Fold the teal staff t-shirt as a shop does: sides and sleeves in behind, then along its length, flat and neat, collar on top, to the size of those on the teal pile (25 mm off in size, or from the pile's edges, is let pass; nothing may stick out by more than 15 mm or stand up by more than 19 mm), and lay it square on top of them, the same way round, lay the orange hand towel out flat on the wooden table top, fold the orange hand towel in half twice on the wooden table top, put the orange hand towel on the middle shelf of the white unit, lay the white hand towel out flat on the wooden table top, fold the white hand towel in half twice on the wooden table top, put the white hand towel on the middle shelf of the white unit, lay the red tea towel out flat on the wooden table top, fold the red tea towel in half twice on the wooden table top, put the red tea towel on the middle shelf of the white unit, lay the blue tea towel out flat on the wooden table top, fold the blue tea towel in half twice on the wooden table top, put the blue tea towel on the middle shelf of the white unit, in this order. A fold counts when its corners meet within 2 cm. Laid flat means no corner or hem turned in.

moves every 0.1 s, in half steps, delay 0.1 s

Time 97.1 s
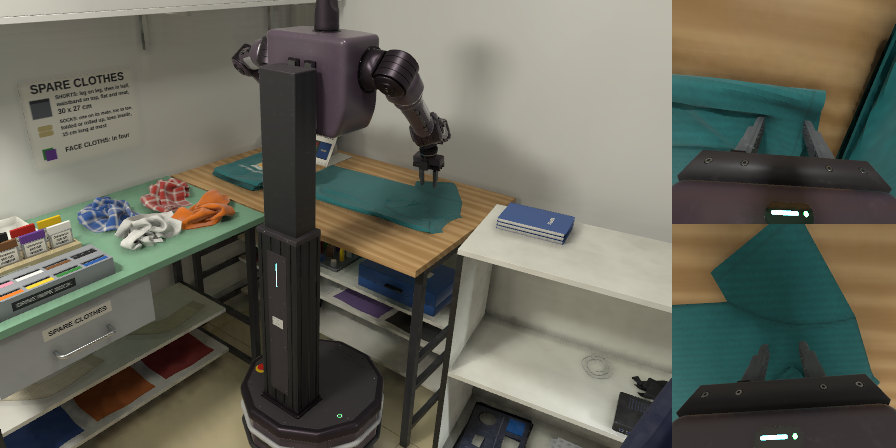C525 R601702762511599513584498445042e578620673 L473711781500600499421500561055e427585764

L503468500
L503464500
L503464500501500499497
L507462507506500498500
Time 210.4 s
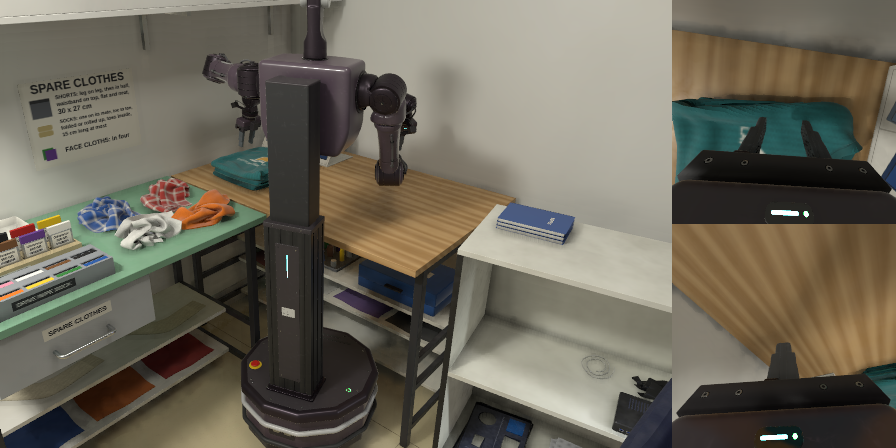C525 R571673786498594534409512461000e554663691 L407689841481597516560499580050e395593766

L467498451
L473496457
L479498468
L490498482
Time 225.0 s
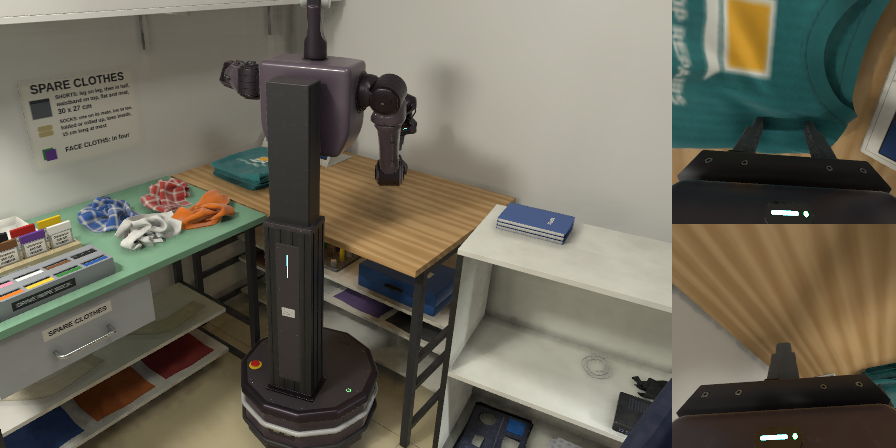C525 R571673786498594534409512461000e554663692 L461702821495600505561499579059e413601775

L506502492
L508502491
L508502491
L508502491
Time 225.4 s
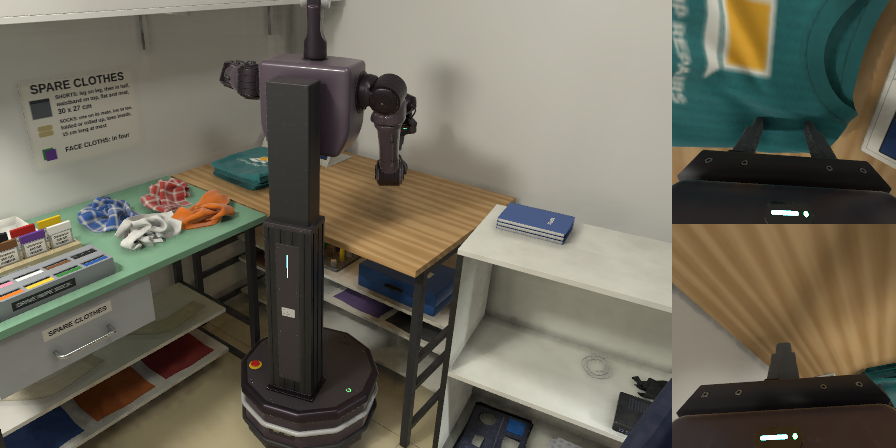C525 R571673786498594534409512461000e554663692 L462702820495600505561499579059e413601775

hold
hold
L502500493
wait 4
L505502493
L506502489
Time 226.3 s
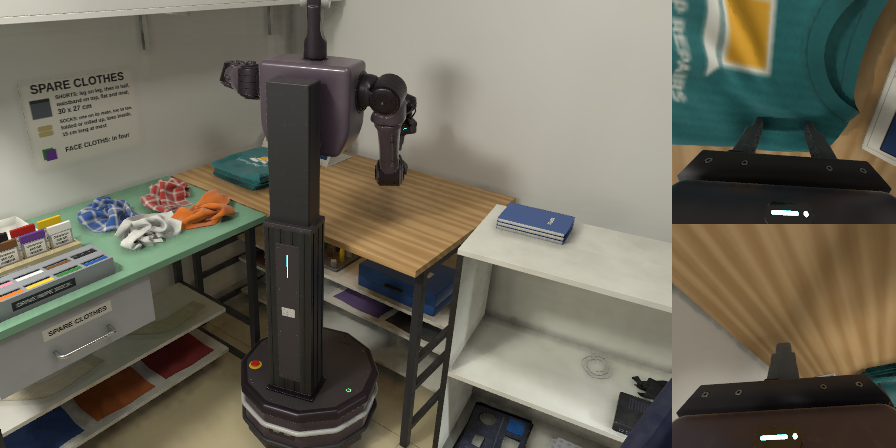C525 R571673786498594534409512461000e554663691 L463702820495600505561499579059e413601775

L508500488
L506500489
L506502489
L506502489
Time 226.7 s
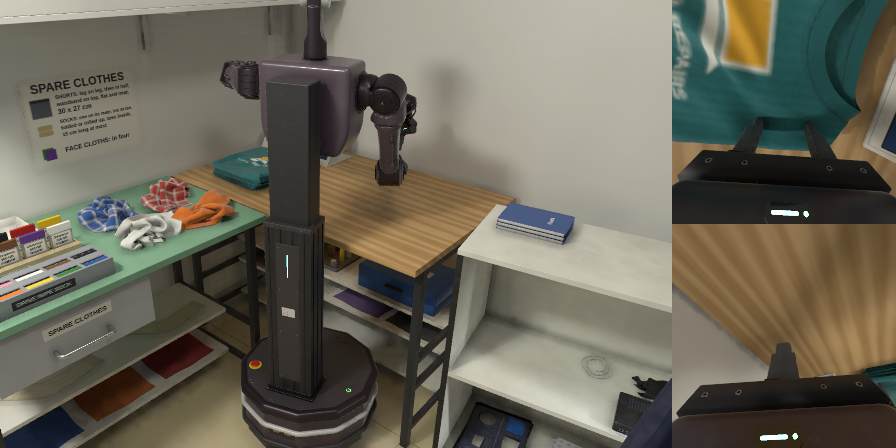C525 R571673786498594534409512461000e554663691 L464702818494600505561499579059e413602775

L506500489
L506500489
hold
hold
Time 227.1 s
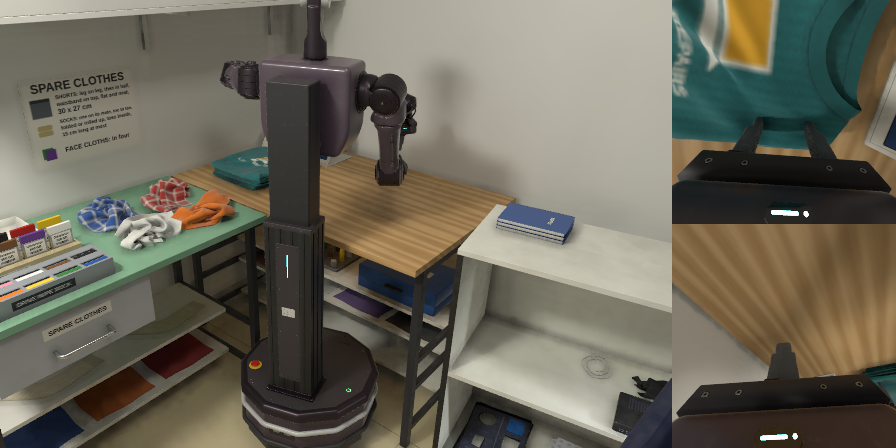C525 R571673786498594534409512461000e554663691 L465702818494600505561499579059e413602775

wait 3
L502492493
L502482493
L503472495
L500464497500500500503e499480501
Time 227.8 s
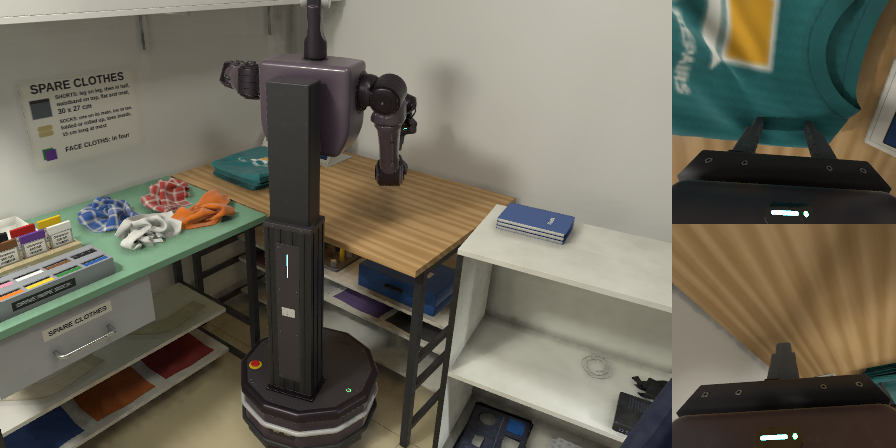C525 R571673786498594534409512461000e554663691 L465700817495600505561499579059e413600775

L488462489
L474462483
L456468472
L444474464
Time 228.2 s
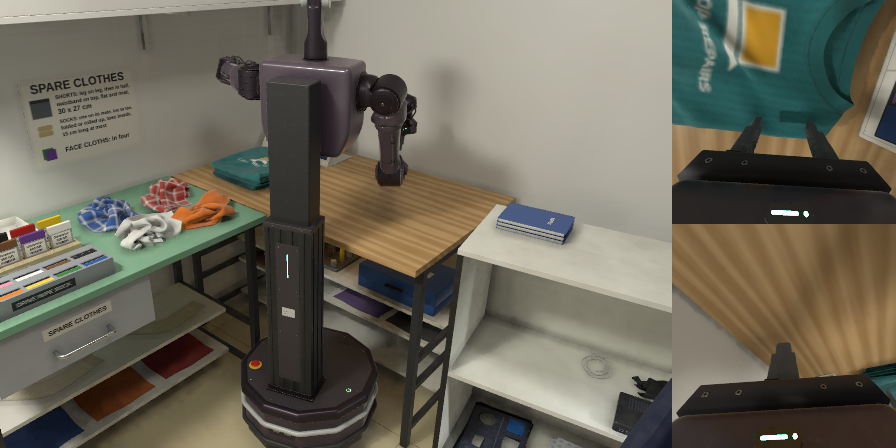C525 R572673786498594534409512461000e554663692 L459691814494600505561499579062e405596772

L441484461
L444494461
L444500458499500501503
L446500457
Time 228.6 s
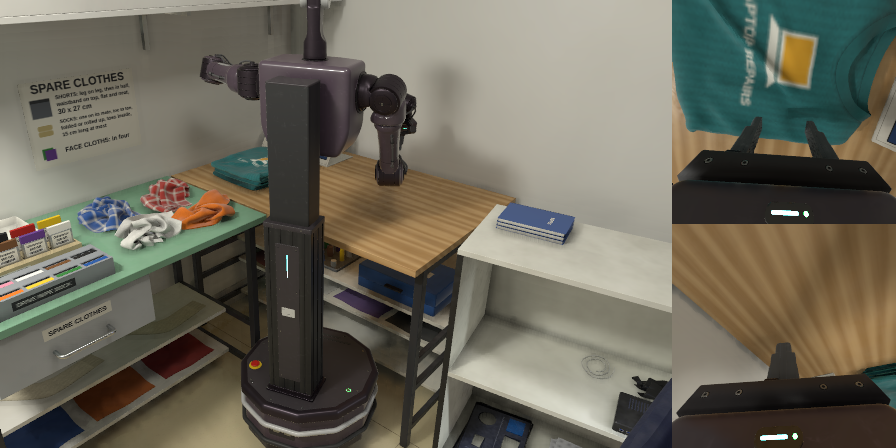C525 R571673786498594534409512461000e554663692 L448690807495600505561499579062e393595764

L456498462
L469498471
L484498485
L496498496500500500500
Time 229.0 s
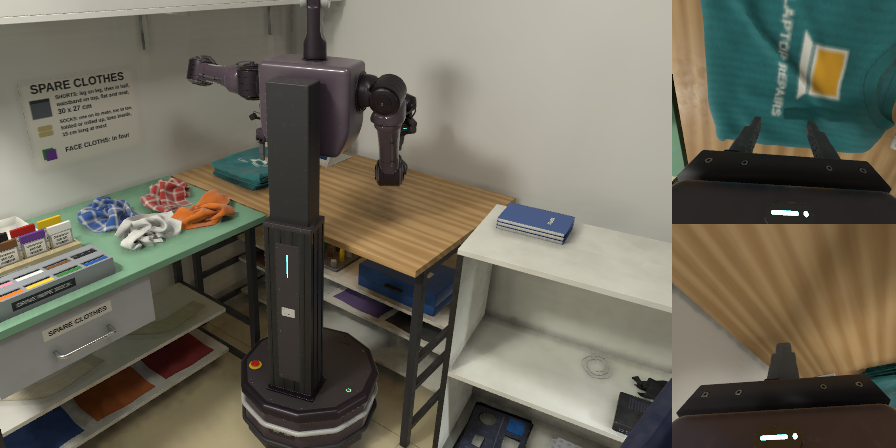C525 R571673786498594534409512461000e554663692 L439690800494600505561500579065e386595757

L501498499
hold
L502500496
L502512493
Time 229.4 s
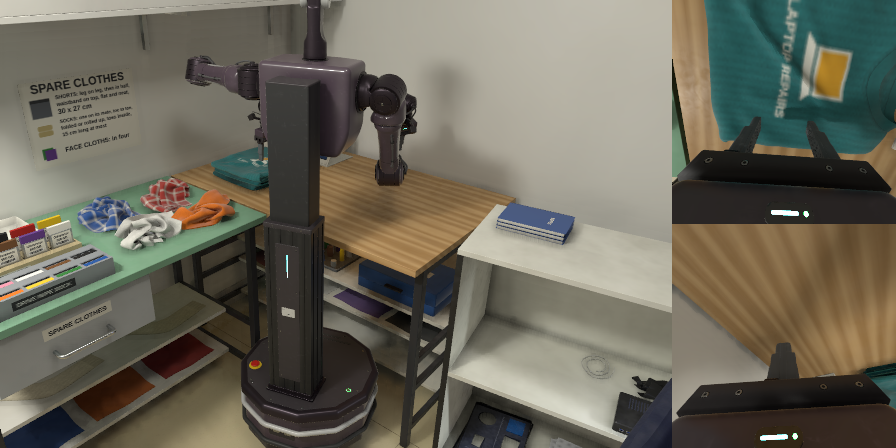C525 R571673786498594534409512461000e554663692 L439690800494600505561500579065e386595757

L502524490
L503534492
L503540495e515506514
L501538499
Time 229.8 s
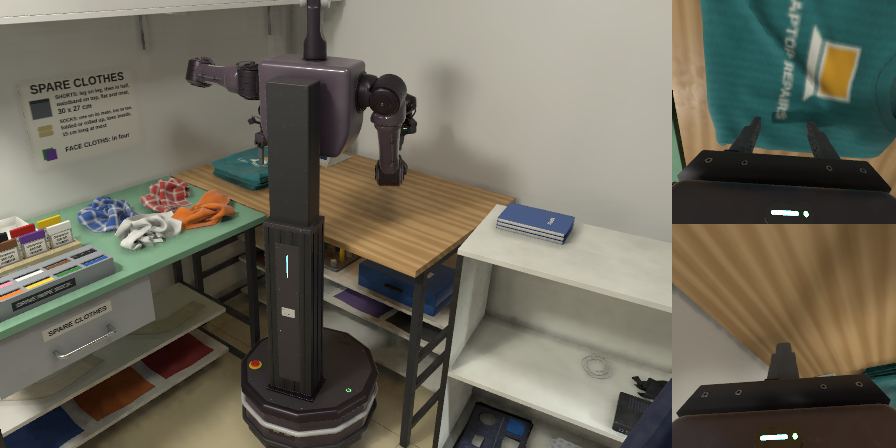C525 R571673786498594534409512461000e554663692 L439697798494600504561500579065e387597759

L500530500
L500520497500500500497
L500512497
hold
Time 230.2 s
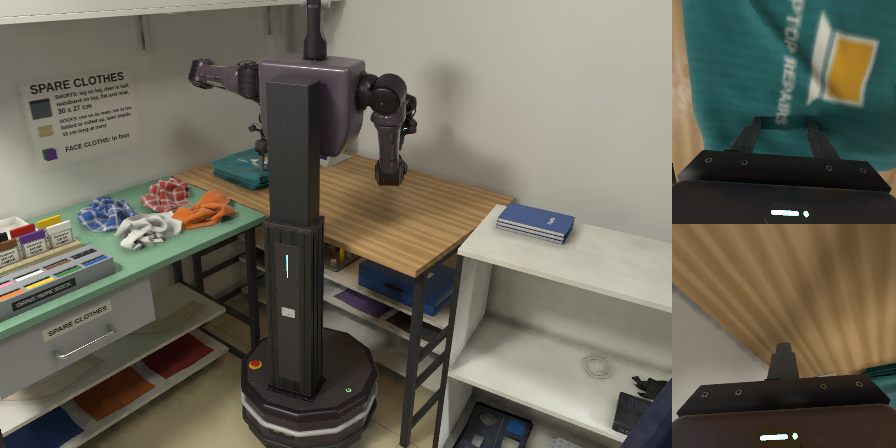C525 R571673786498594534409512461000e554663692 L439702799494600504561500579065e389598760

L500502497500500500496
hold
hold
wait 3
L500492497500500500503
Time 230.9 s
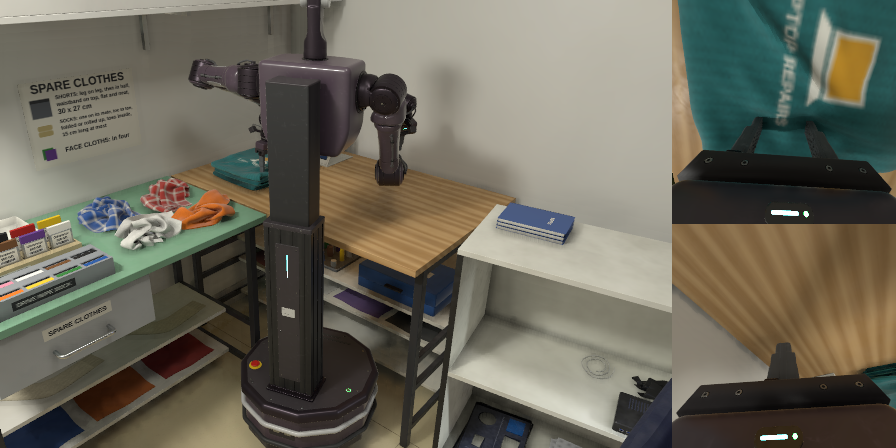C525 R571673786498594534409512461000e554663692 L439702799495600505561500579061e389598760

L500482497
L500472497
L500462497
L500460503501500501500
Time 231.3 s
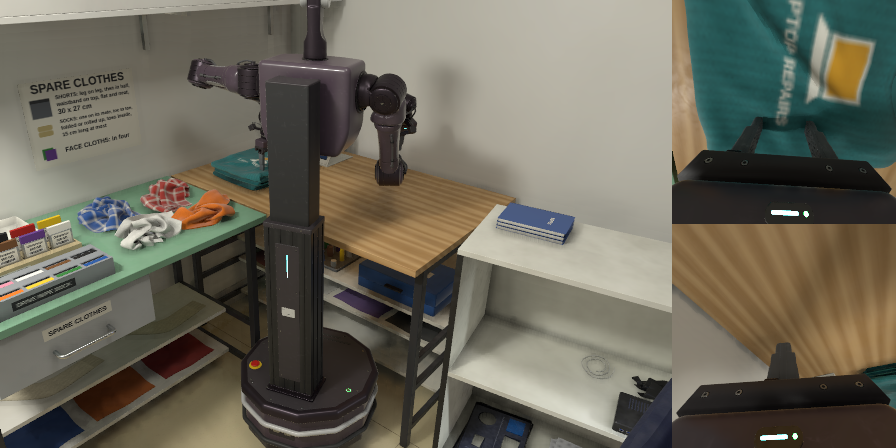C525 R571673786498594534409512461000e554663692 L439697799495600505561500579064e387597758

L494462511503500503494
L483462532503500503500
L473464554503500503490
L465466572503500503500
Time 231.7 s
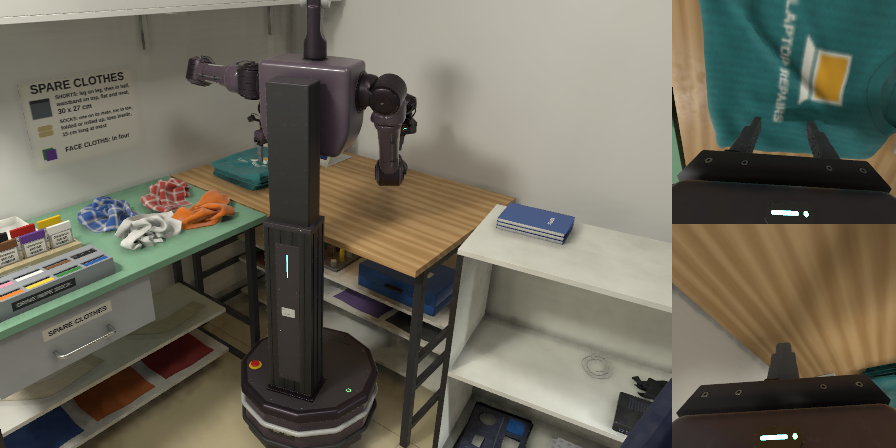C525 R571673786498594534409512461000e554663692 L436690804493600506561499579064e387595758

L460468581504500504486
L460474584504500504500
L463482581504500504497
L467490575504500504500e535492530
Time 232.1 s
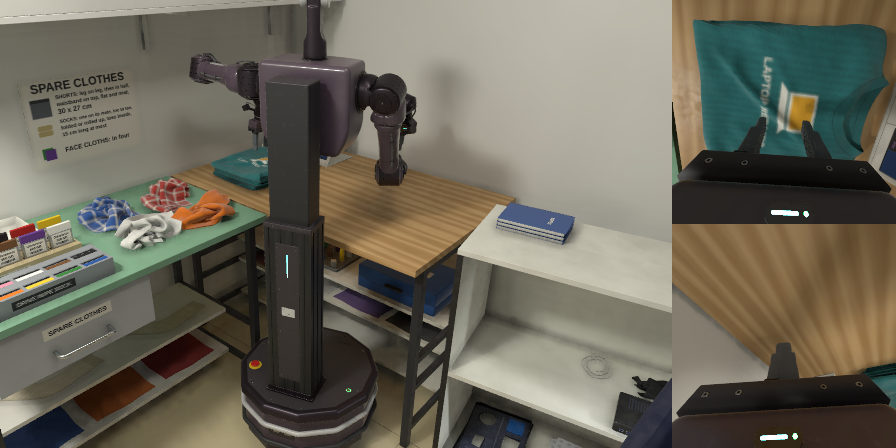C525 R571673786498594534409512461000e554663692 L426684825490599508561499579047e391593762

L470494569507498505497
L473496569508498503500
L475502568508500503497
L476504569508500503500
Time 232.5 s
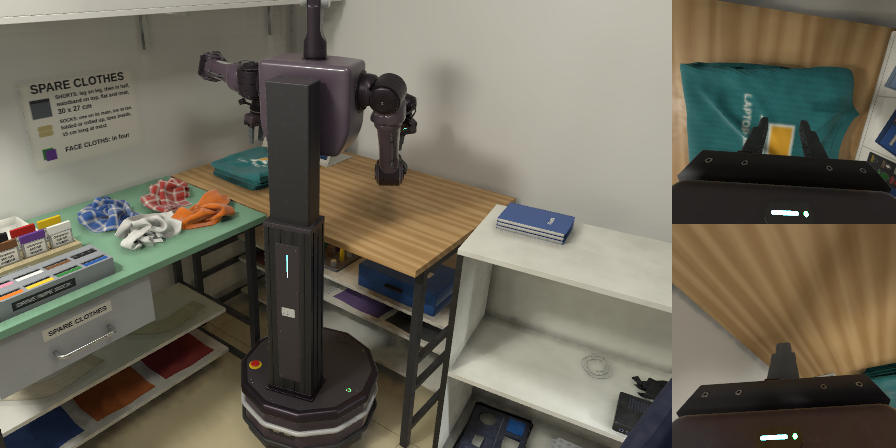C525 R571673786498594534409512461000e554663691 L420684841488598513561497579041e399593768

L479506570508498503496
L480510571508498503500
L483514568508498503500
L487514554
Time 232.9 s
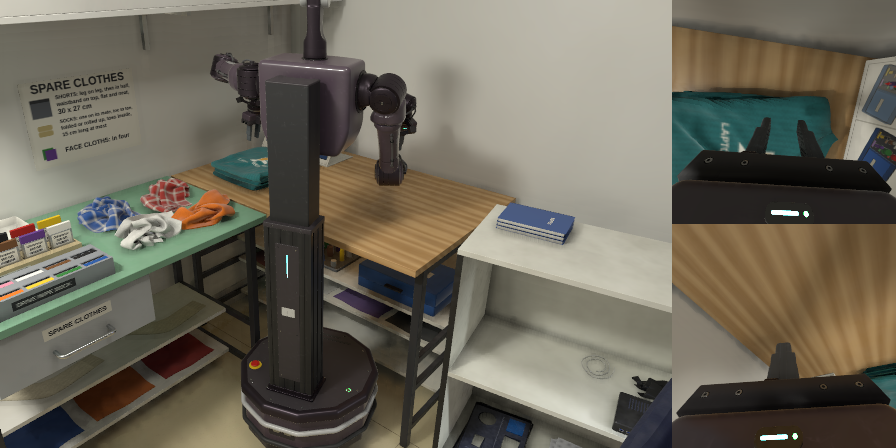C525 R571673786498594534409512461000e554663691 L415687857486597518560494580037e412596775

L491510538504500502500
L496504517
hold
L500498494
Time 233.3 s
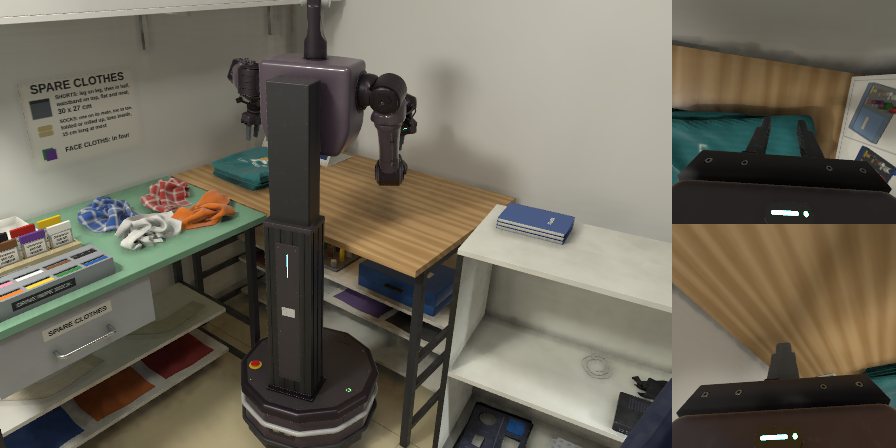C525 R572674786498594534409512461000e554663691 L414688863485597519560494580037e421600778

hold
hold
hold
hold
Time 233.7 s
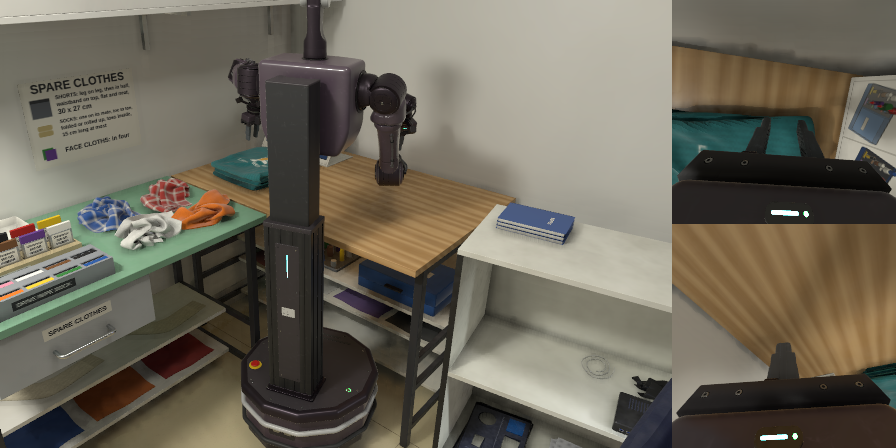C525 R571673786498594534409512461000e554663691 L414688863485597519560493580037e421600778

L502496490
L502494487
hold
hold
